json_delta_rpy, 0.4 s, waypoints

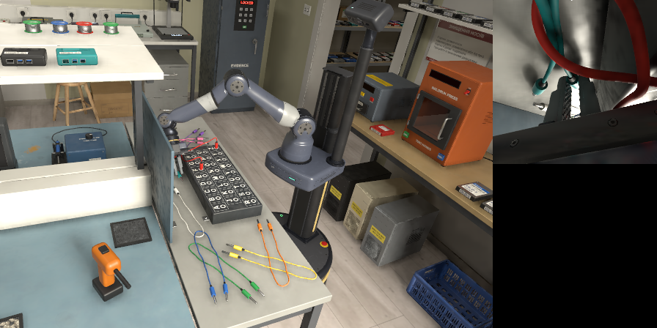R 581 -219 19, 17 63 -76, -96 27 0, 12. Base. Camera 1418 873 924, -65 -56 -52, -70 70 12

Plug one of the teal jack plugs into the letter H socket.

{"arm": {"position": {"x": 10.7, "y": -4.4, "z": 61.0}, "rotation": {"roll": -2.4, "pitch": -1.8, "yaw": 0.0}, "grip": 0.00}}
